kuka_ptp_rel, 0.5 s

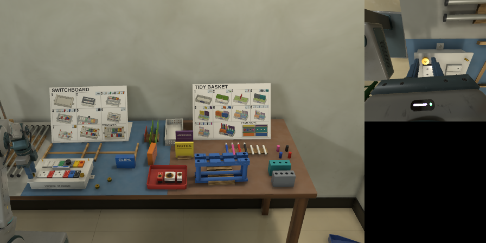R joints -84 16 23 110 -8 56 -76, -42 432 75, 1 0 -100, -13 99 0, 32. Torso joints 320. Base. Camera 727 -670 1064, -6 84 -54, 100 6 -2

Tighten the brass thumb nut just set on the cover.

PTP_REL {A1 8.39, A2 1.45, A3 10.11, A4 0.32, A5 -4.01, A6 0.01, A7 -46.06}
GRIP(0.0)
